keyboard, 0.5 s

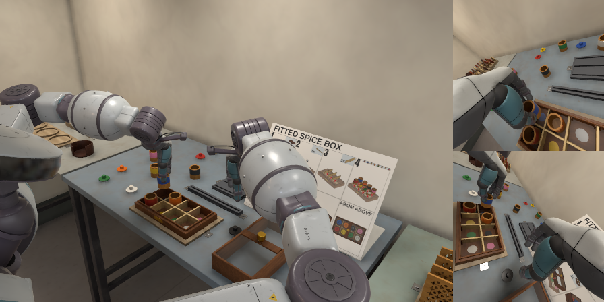R 32 567 931, 0 100 1, -7 -1 100, 52, tips 21 22 154, 34 94 155, 9 94 155. L -207 594 1077, 0 100 1, 7 1 -100, 33, tips 21 -28 153, 30 -80 155, 6 -83 155. Base. Camera 1511, 0 43 90, 100 -1 0

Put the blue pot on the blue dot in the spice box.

L> f21 x15
